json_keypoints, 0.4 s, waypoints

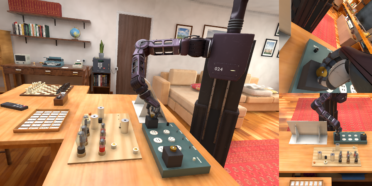R 280 -311 911, 0 0 -100, -34 94 0, 16, tips 11 22 104, 20 52 105, 5 50 105, -8 34 49, -18 34 44. Base. Camera 1006 -31 1259, -85 -44 -28, -48 87 8
{"arm": {"points": [279.1, -310.8, 1030.8, 285.6, -327.8, 910.9, 273.4, -293.8, 910.8], "thumb": [10.9, 22.3, 103.8], "index": [19.9, 52.1, 104.6], "middle": [4.8, 50.0, 104.7], "ring": [-8.4, 34.0, 48.9], "little": [-18.0, 33.8, 43.7]}, "base": [0.0, 0.0, 0.000]}

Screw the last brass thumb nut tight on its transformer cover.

{"arm": {"points": [276.8, -311.3, 1031.1, 282.1, -333.3, 911.1, 272.5, -288.7, 911.2], "thumb": [10.8, 17.3, 103.9], "index": [20.1, 57.9, 104.5], "middle": [4.9, 55.6, 105.2], "ring": [-8.4, 33.4, 50.6], "little": [-17.9, 33.3, 45.3]}, "base": [-0.1, 0.0, 0.000]}
